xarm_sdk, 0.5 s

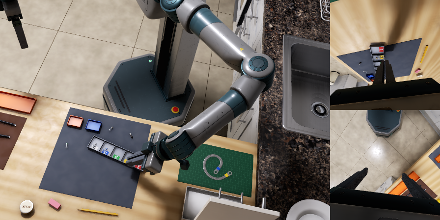R 641 109 173, 0 0 -100, 0 100 0, 128. L 421 686 53, 43 -34 -84, 62 78 1, 5. Camera 635 1122 1188, -30 -44 -85, -91 40 12
right.set_servo_cartesian([641.3, 109.2, 173.3, -179.9, -0.1, 180.0])
right.set_gripper_position(850)
left.set_servo_cartesian([421.4, 686.2, 53.1, 179.5, 33.2, 141.4])
left.set_gripper_position(35)

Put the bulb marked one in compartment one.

right.set_servo_cartesian([641.9, 109.5, 172.7, -179.9, -0.1, 180.0])
left.set_servo_cartesian([391.7, 684.3, 39.8, 179.8, 33.2, 136.3])
left.set_gripper_position(36)
